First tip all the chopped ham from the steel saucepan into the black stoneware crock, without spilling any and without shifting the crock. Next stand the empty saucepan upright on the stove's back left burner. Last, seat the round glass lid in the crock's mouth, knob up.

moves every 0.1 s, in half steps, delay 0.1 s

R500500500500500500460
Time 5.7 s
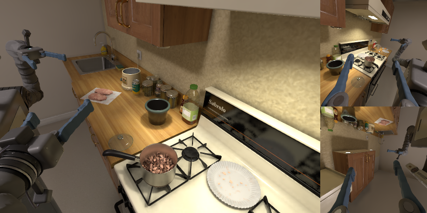C533 R440562337490507599403522489124e464639270 L378565437587507451451498413124e299639489

R505504503501500498460
R514512508500502494460
R528524518499502489460
R546538529499504481460
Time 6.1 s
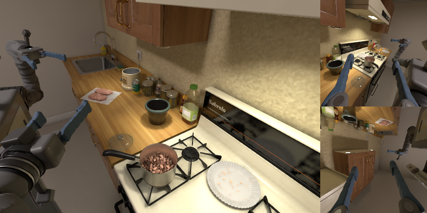C533 R441563338491507599404525489084e463641270 L378565437587507451451498413124e299639489

R566556540499506473476
R582574550499508465500
R592592557497510458500e448580503
R596606560496510453500e439584503
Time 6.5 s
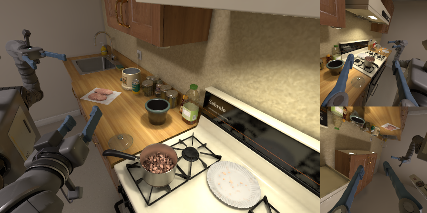C533 R451572344495508600408538492060e459647270 L378565437587507451451498413124e299639489

R590618559497512450500e427588502
R580630556497512448500e413592500
R565640550495514447500e398596496
R551648542495514447500e381596496
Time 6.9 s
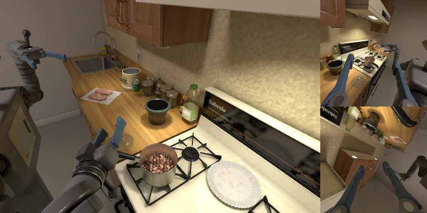C533 R466593355504510599423564497060e444665271 L378565437587507451451498413124e299639489

R533654533495514447500e363594495
R518658527495512447500e344588494
R503660519495512449500e330578495
R493656513494512451500e321566496
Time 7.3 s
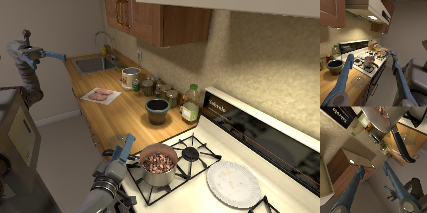C533 R471614359512509599441581500060e428677271 L378565437587507451451498413124e299639489

R484644506495510457500e331548499
R482626504495508464500
R483600502497506472500
R487574501497504479500
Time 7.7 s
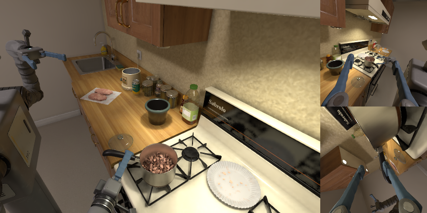C533 R468638361520507598463593501060e396687271 L378565437587507451451498413124e299639489

R490546499497504487500
R496524501498502493500
hold
hold
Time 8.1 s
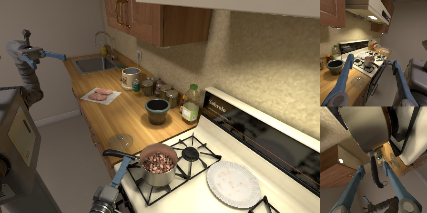C533 R467644361522506597469595501060e389687271 L378565437587507451451498413124e299639489

hold
hold
R502500507
R506502516
R511502530
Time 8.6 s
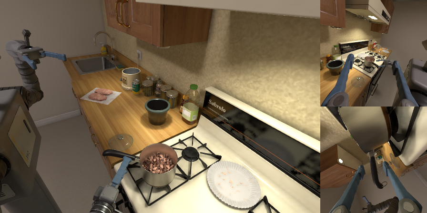C533 R467644361522507597469595501060e390687271 L378565437587507451451498413124e299639489

R514504541
R514502547
R514504549e526510536
R514504549
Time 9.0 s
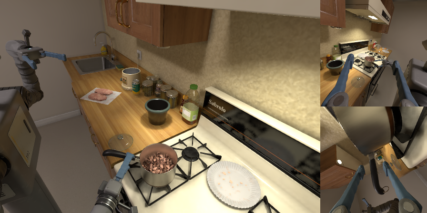C533 R469644367522507597469595501060e393688274 L378565437587507451451498413124e299639489

R510502548
R508502539
R507502529
hold
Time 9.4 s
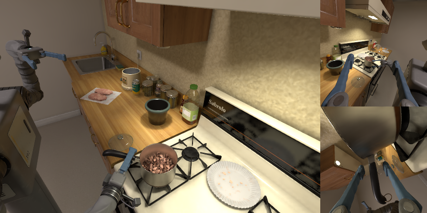C533 R471645374522507597469595501060e397689279 L378565437587507451451498413124e299639489

R502500509
hold
R499500502500500500460
R500500500500500500460
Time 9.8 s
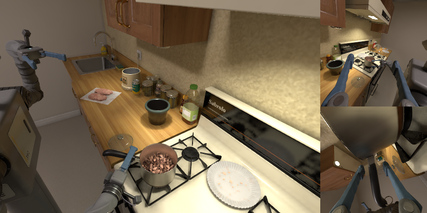C533 R471645376522507597469595501060e398690280 L378565437587507451451498413124e299639489

R500500500500500500460
hold
R500500500500500500460
R500500500500500500461
hold
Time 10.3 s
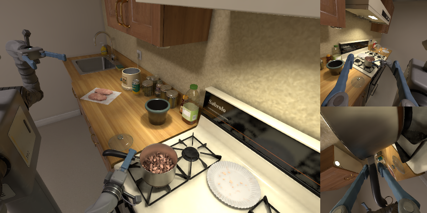C533 R471645376522507597469595501020e398690280 L378565437587507451451498413124e299639489

hold
hold
hold
hold
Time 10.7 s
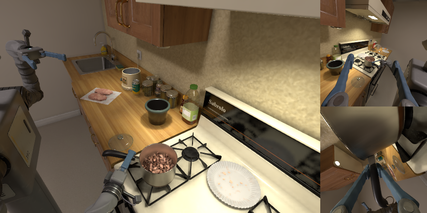C533 R471645376522506597469595501011e398690280 L378565437587507451451498413124e299639489

hold
R501498498
R502492501501500498500
R504482501
R505470503500500494500
R510462509
R515458512e543496516
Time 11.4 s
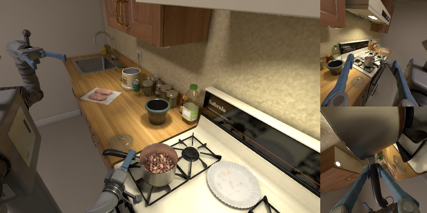C533 R472643376522507597467594501011e399690281 L378565437587507451451498413124e299639489

R515466512501500490500
R514470510
R509480506
hold
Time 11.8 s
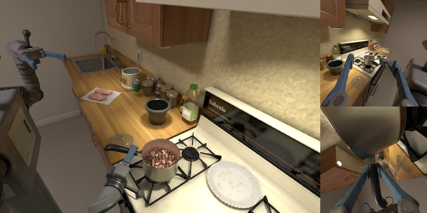C533 R474638378522506597468595501011e406689283 L378565437587507451451498413124e299639489

hold
R500494500498500491500
hold
R498496499499500489500
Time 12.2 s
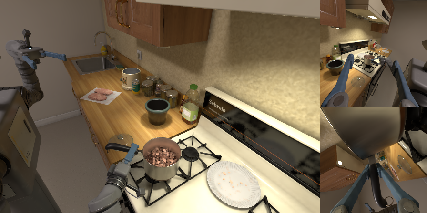C533 R475637378522506597469595501011e407689283 L378565437587507451451498413124e299639489

hold
hold
R500496500
R499494502
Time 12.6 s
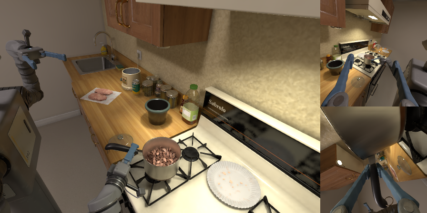C533 R475637378522506597471596501011e407689283 L378565437587507451451498413124e299639489

R501484511
R500472523499500498500
R503448544499498502500
R504428563500498508500e588484560
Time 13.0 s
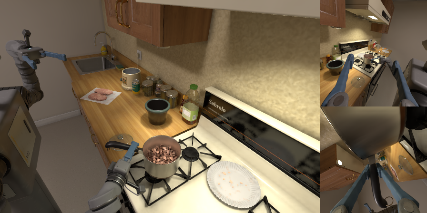C533 R475634381522507597469595500011e411688285 L378565437587507451451498413124e299639489

R504410580501496513500
R502400587500498515500
R498394593502498515500
R494394594502498517500e609444605
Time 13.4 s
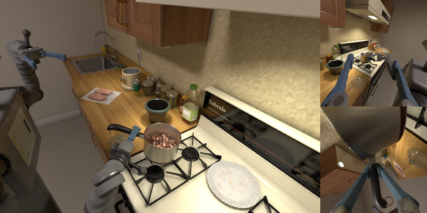C533 R475622393520509598460592500011e424685295 L378565437587507451451498413124e299639489

R491394597502496517500e599436613
R487398598501496519500
R483402603501496521500e587420601
R480406606501498521500e587410577
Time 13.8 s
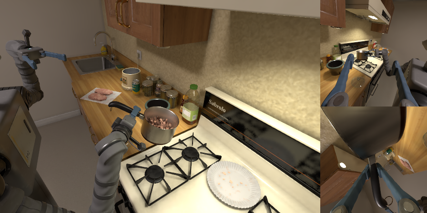C533 R474606408517511598448585499011e441676312 L378565437587507451451498413124e299639489

R475412609500498523500e588400558
R472422613500498525500e583396547
R468434616499496527500e567402551
R463446618499496529500e552408555
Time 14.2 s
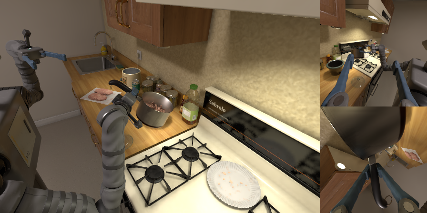C533 R470593426513514598435576498011e455661323 L378565437587507451451498413124e299639489

R459462624500496531500e537418557
R455478625500498533500e517434569
R452496626499498535500e503450569
R449512625497498534500e486466575
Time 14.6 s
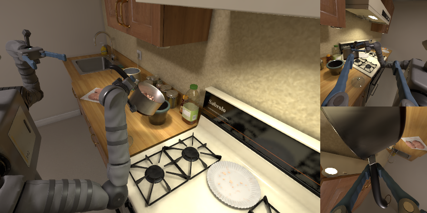C533 R464588445508516598422562496011e461648333 L378565437587507451451498413124e299639489

R447526623497496534500e482476568
R448538619497496534500e472488567
R456542611497498534500e473488557
R469540601497502534500e479484548
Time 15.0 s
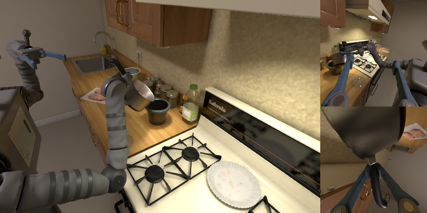C533 R456592465502519598411545493011e458643345 L378565437587507451451498413124e299639489

R494526585499506535500e492474537
R521508568499512537500e501464527
R547492550499516537500e509456521
R565480536500520539500e515452514
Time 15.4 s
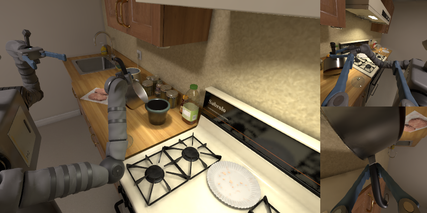C533 R455597478501520598403526496011e456640352 L378566437587507451451498413124e299639489

R574478526500522539500e516454508
R575480520502522540500e517456505
R575484515504522538500e514462502
R570488510505520536500e510472503
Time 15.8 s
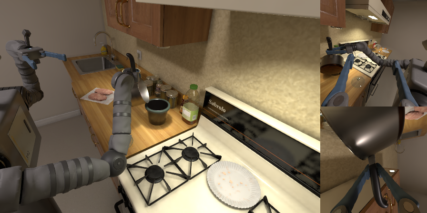C533 R467594484508520598400502508011e458632354 L378565437587507451451498413124e299639489

R564492507505518535500e508478500
R557494505504516532500e509480498
R545498502503514528500e506486500
R537500501502512523500e501494502
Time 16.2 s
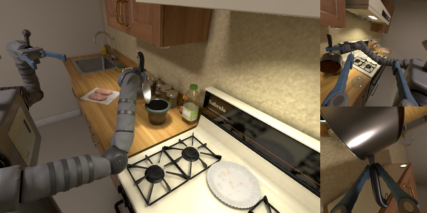C533 R477593485514520597403485517011e460629354 L378565437587507451451498413124e299639489

R525500500502510517500e499498504
R516498500503506513500e497500503
R508498500501504511500e499500502
R504498499501502511500
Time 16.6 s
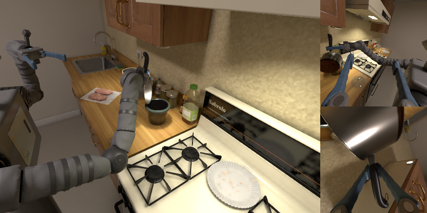C533 R480594485516520597405478521011e459629354 L378565437587507451451498413124e299639489

R501498498
R499496498500500506500
hold
R501496498501500504500
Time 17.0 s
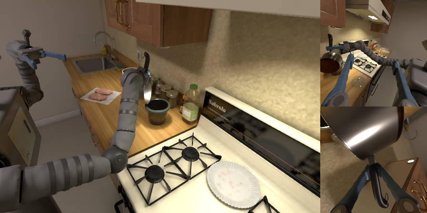C533 R480594485516520597406475521011e459629354 L378565437587507451451498413124e299639489

hold
hold
hold
hold
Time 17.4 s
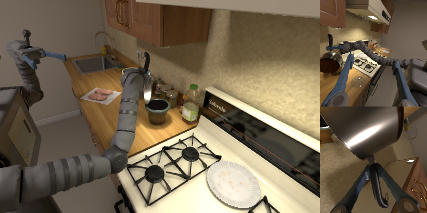C533 R480594485516520597406475521011e459629354 L378565437587507451451498413124e299639489

R502496499500500506500
R509498498502500509500
R518498494503500513500
R525498492504500518500
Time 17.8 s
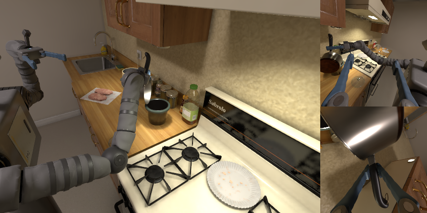C533 R481594485516520597406473521011e459629354 L378565437587507451451498413124e299639489

R529498491503500519500
R529498491503500519500
R529498493503500519500
R524496494504500518500
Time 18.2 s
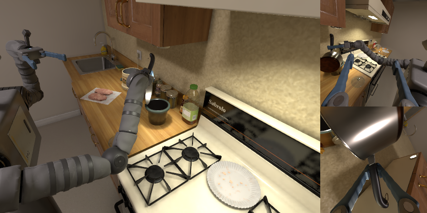C533 R486594484514520597409464520011e459629354 L378566437587507451451498413124e299639489

R522498495504502516500
R520498495504502516500
R518498494502502515500
R516498494502500515500
